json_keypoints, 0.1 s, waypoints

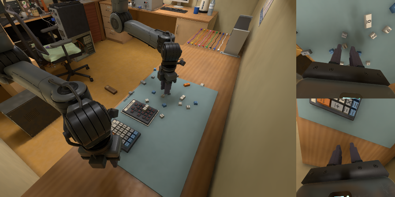R 348 -270 100, 0 0 -100, 87 49 0, 28. L 329 166 61, 0 0 -100, 81 -59 0, 28. Base. Camera 526 -348 537, -35 61 -71, 85 52 2
{"right": {"points": [347.9, -270.8, 219.9, 326.8, -282.2, 99.9, 368.7, -258.3, 100.0]}, "left": {"points": [329.6, 165.8, 181.0, 348.7, 151.5, 60.9, 309.8, 179.9, 61.0]}, "base": [0.0, 0.0, 0.000]}

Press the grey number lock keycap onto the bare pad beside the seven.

{"right": {"points": [348.3, -270.0, 220.8, 327.0, -282.1, 100.9, 368.8, -258.0, 100.7]}, "left": {"points": [337.2, 194.1, 168.9, 353.9, 177.6, 48.8, 319.5, 211.3, 49.0]}, "base": [0.3, -0.7, 0.000]}
